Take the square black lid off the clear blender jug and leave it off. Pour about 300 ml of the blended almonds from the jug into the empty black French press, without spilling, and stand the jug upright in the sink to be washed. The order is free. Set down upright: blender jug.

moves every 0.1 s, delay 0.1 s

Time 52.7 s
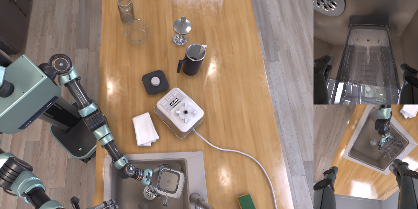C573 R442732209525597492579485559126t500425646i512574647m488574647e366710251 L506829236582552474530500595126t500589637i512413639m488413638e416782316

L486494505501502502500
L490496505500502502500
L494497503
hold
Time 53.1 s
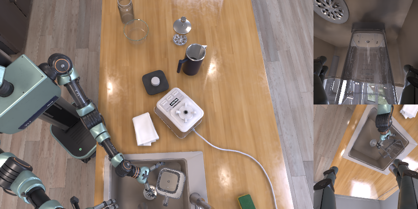C573 R442732209525597492579485559126t500425646i512574647m488574647e366710251 L501827237579555472534500594126t500592634i512409636m488409636e410790320

hold
hold
hold
R497500502
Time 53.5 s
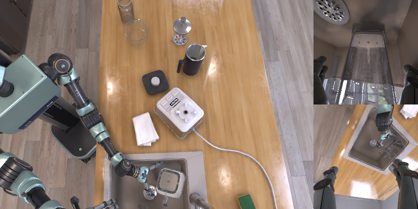C573 R442732209525597492579485559126t500425646i512574647m488574647e366710251 L501827238579555472534500594126t500592634i512409636m488409636e409790320

L500499501
L501499500
L501499501
hold
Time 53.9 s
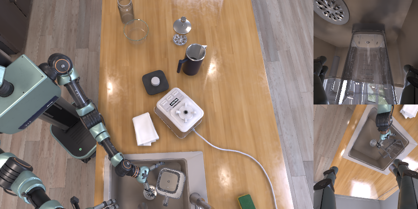C573 R442732209525597492579485559126t500425646i512574647m488574647e366711251 L501827237579555472534500594126t500592634i512409636m488409636e410790320

hold
hold
R497498502e500498500 L499497501
R497494502e500494500 L499493501e503491498
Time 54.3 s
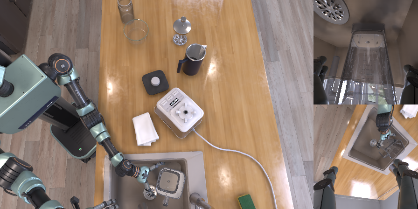C573 R442732209525597492579485559126t500425646i512574647m488574647e366711251 L501827238579555472534500594126t500592634i512409636m488409636e410790320

R497489502e500488500 L499487501e503485498
R497483502e500482500 L499482501e503480498
R497478502e498472502 L498476501500500500500e502476498
R497473502e495462504 L498472501e502475498
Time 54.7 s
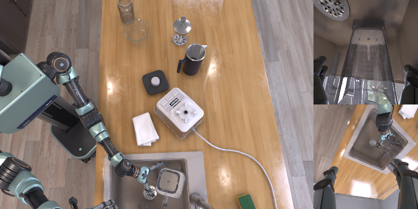C573 R442727209525597492579485559126t500425646i512574647m488574647e366706251 L501822237579555472534500594126t500592634i512409636m488409636e410785320

R497472502e495463503 L499471501e502475499
R497474502e498472501 L499474502e503475499
R498477502e500478500 L499476501e503475499
R498477502e500478500 L499476501e503475499
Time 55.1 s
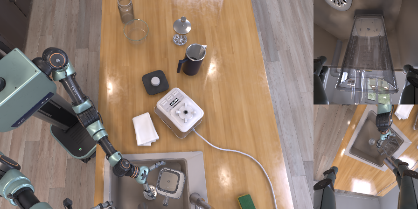C573 R442716209525596491579485559126t500425646i512574647m488574647e364692252 L501811237579555472534500594126t500592634i512409636m488409636e409775320

R498478502e500478500 L500476501e503475499
R497476502e500477500 L499475501e503475499
R497477502e500479499 L499476501e503475499
R497477502e500478499 L499475501e502475499
